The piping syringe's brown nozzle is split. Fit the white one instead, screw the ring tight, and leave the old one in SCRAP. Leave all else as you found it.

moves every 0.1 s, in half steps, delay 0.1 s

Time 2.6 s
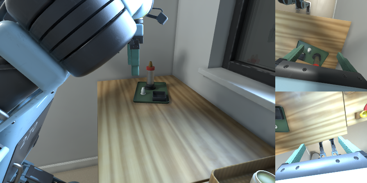C525 R496535369499600500514500401110e485500296 L470541484501600500486500599110e396508490

hold
R500494500e506504502 L500496500
R499482502e513510506 L498482499e498484499
R497468500e515504507 L498466499e496470499
R498454499501500498500e511492509 L498454499501500498500e495456496
R498442499e506482512 L499444502e495448493
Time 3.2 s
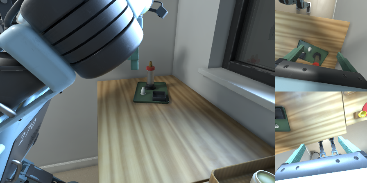C525 R496530369500600500514500401110e487501297 L469536484501600501486500599110e395504489

R497450500e501476511 L499448502e497450495
R499454502498500499500e498470509 L500454500498500499500e495450496
R500454500e496468507 L500456500e494448495
R499454502e493466505 L499456502e494448495
R498460499e492468504 L498458499e495450496
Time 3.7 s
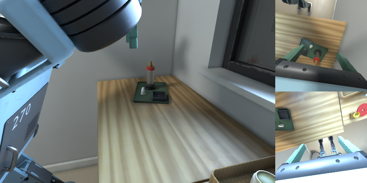C525 R495516369501600500514500401110e487494300 L469522484502600500486500599110e394490488

R500462500e493468502 L498460499e495448496
R500460500e489466504 L500458500e495444493
R502466501e489470504 L502466501e498446493
R504480501e490480502 L504482501502500501500e501452496
R507498501500500503500e496496502 L506498499500500503500e504472498
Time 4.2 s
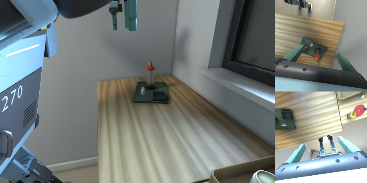C525 R495506369501600500514500401110e484485301 L469511484502600500486500599110e393476486

R504506501e502506501 L504504501
R503508500 L502506501
hold
hold
R514502499500516497500e492480494 L496528499497494500500
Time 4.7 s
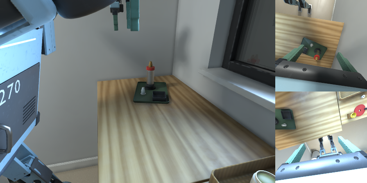C525 R497506369499600500514500401110e484485301 L470512484501600500486500599110e394472486

R537508496499536494500e486466486 L495564496495488503500
R556512491500554490500e480452481 L490600490489482504500
R567516487503566487497e481456485 L485618480487476503497
R573516480504574485500e489476488 L482626468485474503500
R574514475504578485500 L480624455482476503496
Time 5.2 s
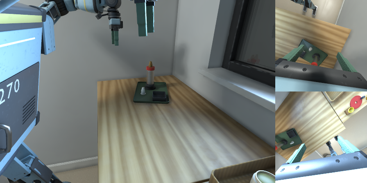C525 R509510367507600499470501405107e480477298 L467535481499600492471507595110e392481491

R578520471504580485500 L478624441479476504500
R576516469505580484497 L480614430477476502500
R574516463507582482500 L479606415473476504500
R573516458508582481500 L477596404472476503497
R572516456509584479500 L481584394469474503500e496550507
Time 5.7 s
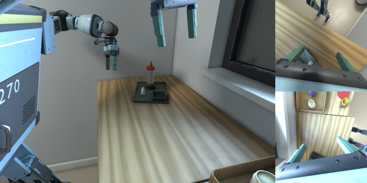C525 R529515358519598494413513452104e481477297 L462567463499596471450525583103e389502497

R571516454511588478496 L483572385465474502500e510510500
R566514451513586477500 L486556381463474504500e534474497
R562514450515586476497 L492542377462474505496e553460495
R556514450516584477500 L498526379462476505500e566468492
R551518454516580477500 L503514386462476505500e562496494
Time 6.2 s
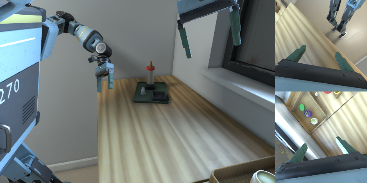C525 R547519345530594485411533531097e482479296 L458583431506581442431546557099e395503498

R548516454517580475500 L508506388461476507500
R543514457520580475500 L513494392460478508500
R537514461520574478497 L517486403462480508497
R527514470517558483500 L518484421469484506500
R516508480511540486500 L516488449479490504500
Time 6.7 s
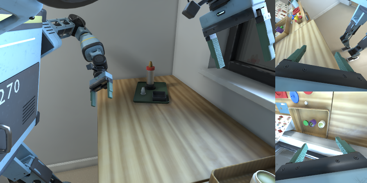C525 R559524334534591477462536585094e483482295 L460583402514557419419554524096e410508496

R505504491506520492500 L509492476
hold
R499500502
hold
B500500502
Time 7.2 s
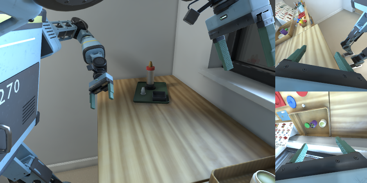C525 R560524332535590476475534591094e484483294 L462581398516552416418554518096e413512495

B499499510
B498497523
B496494537
B495492550
B494491561
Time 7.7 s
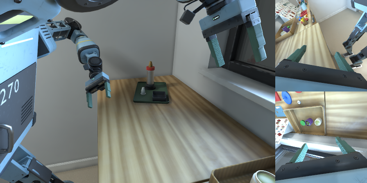C525 R560525344537590479467534588094e487483299 L457582402523552418417554511096e403512495

B493490569
B493489572
B493489574
B493489571
B493490566
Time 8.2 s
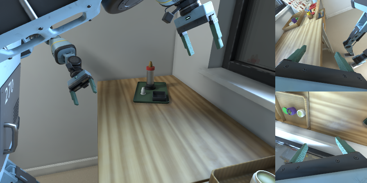C525 R555524379541590488448534578094e494483319 L441581411542552426417554491096e364512488

B494492558
B496493549
B497495535
B498497521
hold
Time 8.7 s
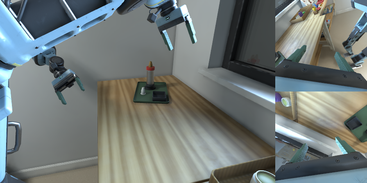C525 R543525408543590497432534565094e497483336 L425581415557552436420554474096e335512475

hold
hold
hold
hold
hold
hold
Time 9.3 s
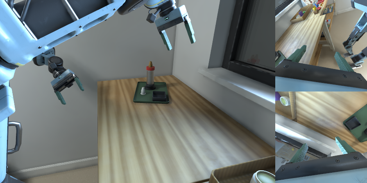C525 R543525409543590497432534565094e497483337 L425581415557552436420554473096e333512474

L499500504500498500500
L497500510
L495500515499496503500
L492502520499492504500
L491502522499490504500
L491500527497490503500e478492493
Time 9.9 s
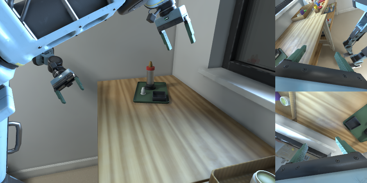C525 R543525409543590497432534565094e497483337 L424582418558553438420553470096e330511473

L490500531497488503500e478494491
L486500533498486505500
L485500533496486506500
L485498533493486505500e465504485
L486500531491484503500e465508485
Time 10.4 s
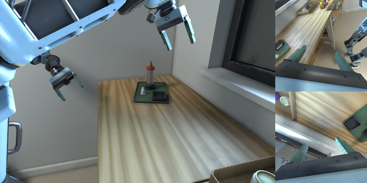C525 R543525409543590497432534565094e497483337 L421582426563554444422549460096e323511470

L485498529488482502500e460512483
L486500526486482503500e462518482
L489498523485484501500e463522481
L491498516483484500500e464528483
L495498510480484499500
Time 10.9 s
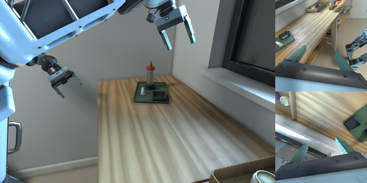C525 R543524409543590497432534565094e497483337 L417581434570549448429541443096e312515466

L499500504478486497500e474540482
L504498499478488497500e480546480
L507498491477492496500e482550481
L515494484475494494500e493554486
L520494478472496493500e500554489
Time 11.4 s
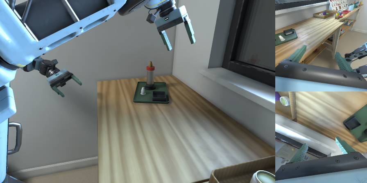C525 R543525409543590497432534565094e497483337 L417581435577537448438529428096e306526461

L521496471472500493500e507558491
L526492467474504493500e512556493
L529488462476506494500e520554497
L531486457476508494500e525550499
L530486453476510494500e532548501
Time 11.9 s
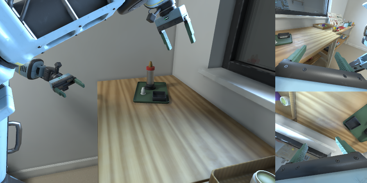C525 R543524409543590497432534565094e497483337 L423579427578518440438514423096e308541458

L530482455478512493500e536542504
L530484453481514494500e541538506
L527482452482516496500e543534508
L524480451483516495500e543528508
L521484454486516497500e543524508
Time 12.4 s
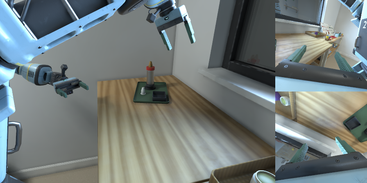C525 R543525409543590497432534565094e497483337 L431575415572502431430504428096e319552460

L518482457489516498500e541518508
L515484460491514499500e539516507
L512486464493514498500e537512508
L509488467493514498500e532508507
L507490472496512499500e530506506
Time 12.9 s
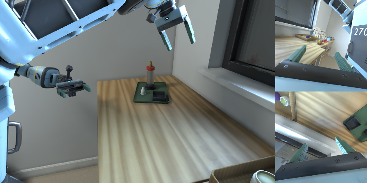C525 R543525409543590497432534565094e497483337 L436570402560492420420498440096e330557462

L504492477496510499500e523506504
L505494483497508499500e518504504
L504496488e514500503
L502498493500502500500
hold
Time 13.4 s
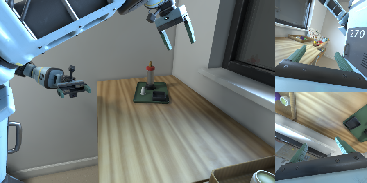C525 R543524409543590497432534565094e497483337 L438568396553488416415496447096e336559463

hold
hold
Le495514491
Le491528480
L499500498e488534473
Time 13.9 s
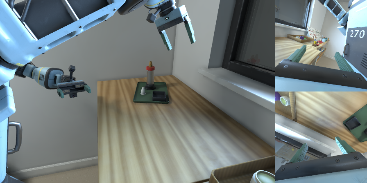C525 R543525409543590497432534565094e497483337 L438568396552489416415496448096e336560462

Le489534470
Le491536469
L500500500e492538467
L500498500e493538462
Le496538459
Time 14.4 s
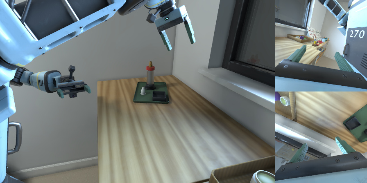C525 R543525409543590497432534565094e497483337 L438568396553489416415496448096e332569454

Le497536463
hold
hold
hold
hold
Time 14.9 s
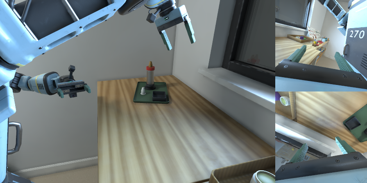C525 R543524409543590497432534565094e497483337 L438568396553489416415496447096e331576448

hold
B506502504
B517505513
B530510523
L505504509498502501500 B543514533
L504502507 B552518540
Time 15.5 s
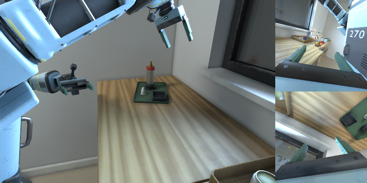C525 R544524419543590499430534563094e501483347 L439567402556489418417496444096e331576451

B557519544
B557520544
B554519543
B548517538
B540513532
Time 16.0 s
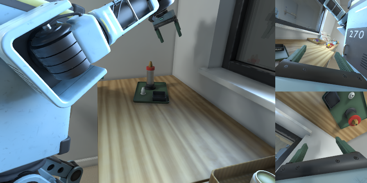C525 R545525476542590506420534549094e513483392 L445568441568489428427496432096e330576468

B529509522
B514505511
hold
hold
hold
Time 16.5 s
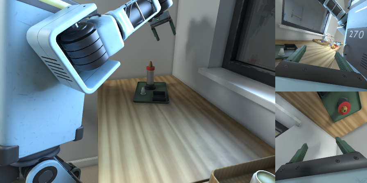C525 R543525493542590508417534545094e517483413 L444568453572488432431496428096e329576476

hold
hold
hold
hold
hold
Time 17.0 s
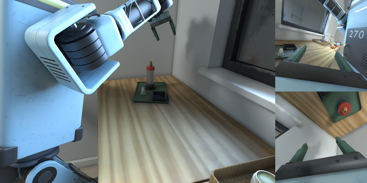C525 R543525493542590508417534545094e517483412 L444568453572488432431496428096e329576475

hold
hold
E491501
E467504
E434508
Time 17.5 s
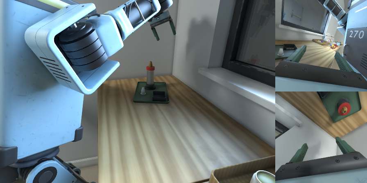C525 R543525493542590509417534545094e517483412 L444568453572488432431496428096e329576475

E401511
E376514
E364515
E366515
E384513
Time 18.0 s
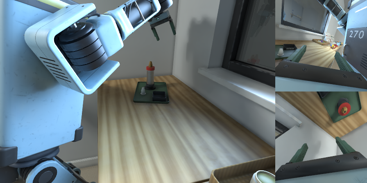C525 R543525493542590509417534545094e517483412 L444568453572488432431496428096e329576475

E414510
hold
hold
hold
hold
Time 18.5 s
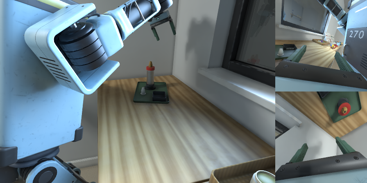C525 R543525493542590509417534545094e517483412 L444568453572489432431496428096e329576475

hold
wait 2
R499502490503514502500 L508516491521502496500
R495506481506530506497 L518532480545504489497
R494512471509548508500 L533548482567504483500
R490518466513564510497 L549560496580502482500
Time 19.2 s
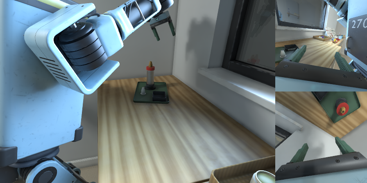C525 R542525490541591505424531558091e517483411 L447572450571500429430515430096e331576477

R483526465518580513500 L569562524585498485500
R476534470521590512497 L586554552581492487500
R470540480522594510500 L597536577562484492500
R465546489524598511497 L602518591541474496492
R460550502525600512500 L604504600515468502500
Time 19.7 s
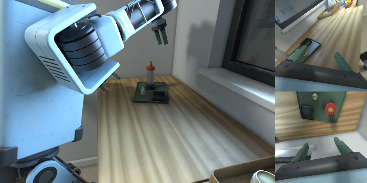C525 R536534483530595493488511599082e520485410 L469585462577535448439564453087e347575485

R458554513525598512497e496520514 L602494603488464505500
R453562521523600516500 L600486599458462505500
R449564528522602517500 L596480595433460508496
R451564532518592517500 L579482578418466506500
R460552530513578517497 L563482562416472502500
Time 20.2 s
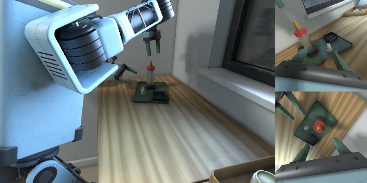C525 R525548487512599493566497575079e519492414 L493583486589530464454547424081e370576487

R469538521510556515500 L542490543433480500500
R480524514506534510500 L524492526454488499500
R492512507502518504500 L511496513473492498500
R496506502501508503500 L504498505487496499500
R497502501 L502500501
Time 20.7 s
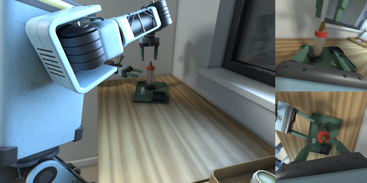C525 R518557492499600498593501537076e518498417 L504580496594511468467500405081e382578482

L502500501497500501500
hold
hold
hold
R506514501503502499500 L524508498
R513528501504504498500 L550514497503500499496
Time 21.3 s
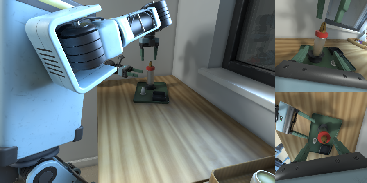C525 R517558492499600498593502537076e519498417 L504580496594511467467498405081e382578482

R514540499 L568518491
R512542500501504498495 L572518488503498499491
R507542500 L564516486
R503538499500504500493 L549512487501500498494
R500528500 L536508491
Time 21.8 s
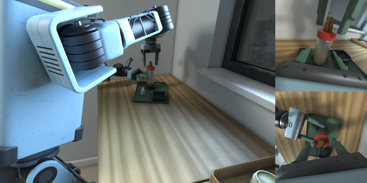C525 R520567492500600500594500534071e520503416 L520584494594511468468500405070e399575477

R500520500500502500500 L526506492500498500460
R500510500 L512504495502498501460
R500504500 L503502499502500501460
L500502500500500500490
L500502500499500502490
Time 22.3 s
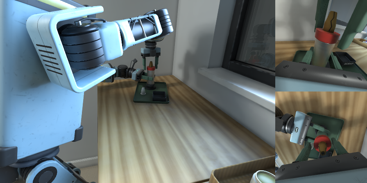C525 R520572492500600500595500532068e521505417 L526585492594510468468500405047e405573475

L500502500500500500490
hold
hold
hold
hold
R503500502500500500495
